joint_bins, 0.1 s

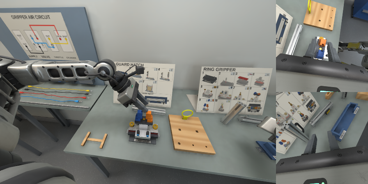R joints 82 71 -98 120 24 -78 -84, 500 -387 159, 68 -45 -58, -55 -84 0, 32. L joints 93 66 -93 127 -78 50 -16, 383 111 209, 19 -63 -75, -96 -28 0, 32. Torso joints 408. Base. Head 22 38. Camera 119 33 494, 73 30 -61, 38 -92 0

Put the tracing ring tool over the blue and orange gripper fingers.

128 128 128 128 128 128 128 74 126 116 132 115 135 125 123 75 128 128 128 128 128 128
